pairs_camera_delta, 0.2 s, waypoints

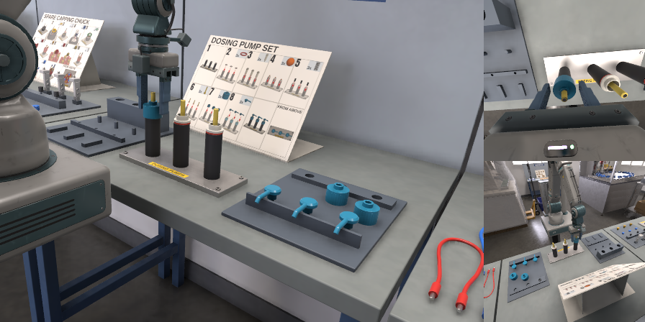R -200 -124 889, -8 93 36, 81 27 -52, 57. Base. Camera 339, 8 -93 -36

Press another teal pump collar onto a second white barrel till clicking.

position x=+2 y=-19 z=-7 | base forward=+0 left=+0 turn_left=+0.0
